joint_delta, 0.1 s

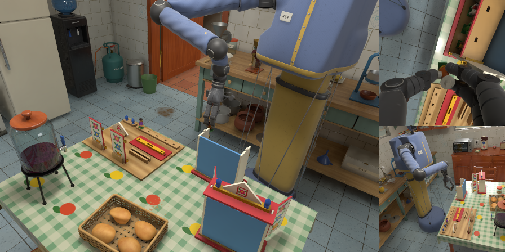R joints 78 34 -101 126 -76 -29 152, 571 -75 210, 18 9 -98, 88 44 20, 12, tips 0 -18 176, 15 16 178, -15 17 178. Torso joints 900. Base. Camera 1374 648 880, -56 -62 -55, -76 65 6

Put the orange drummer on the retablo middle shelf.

R529427467504506505559488t500511496i500492497m500491497
